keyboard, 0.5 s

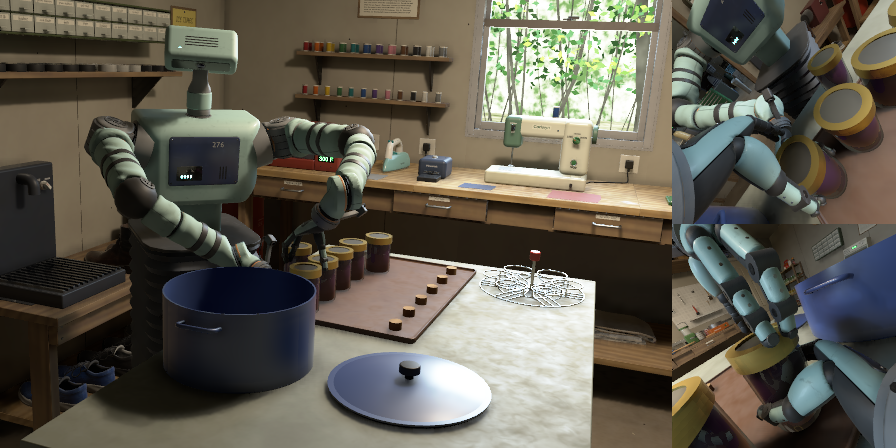R -38 528 1552, 94 34 3, 3 0 -100, 56, tips 13 5 104, 20 73 105, 6 75 105. L -46 451 1551, -1 100 0, 84 1 -54, 81, tips 12 11 103, 20 -89 104, 6 -90 105. Base. Camera 571, 1 23 97, 100 -5 0

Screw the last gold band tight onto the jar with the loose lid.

R> x15 L> a1 f14 x12 thumb 0 -11 1 index 1 9 1 middle 0 8 0
